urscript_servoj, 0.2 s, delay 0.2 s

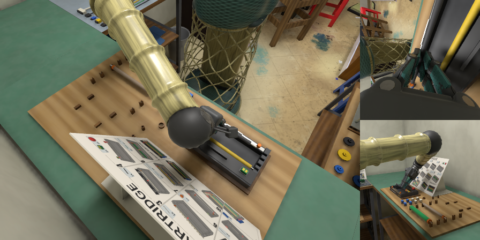R joints 96 -1 67 67 -36 -87 -25, 668 238 87, -65 10 -75, 75 -11 -66, 11. Torso joints 618. Camera 986 290 585, -45 -26 -85, -51 86 1
servoj([1.6799, -0.0137, 1.1620, 1.1777, -0.6219, -1.5098, -0.4424])
rq_move(230)
set_torso([0.618])

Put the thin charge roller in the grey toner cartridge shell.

servoj([1.6232, -0.0984, 1.1702, 1.0471, -0.5794, -1.5633, -0.4625])
rq_move(241)
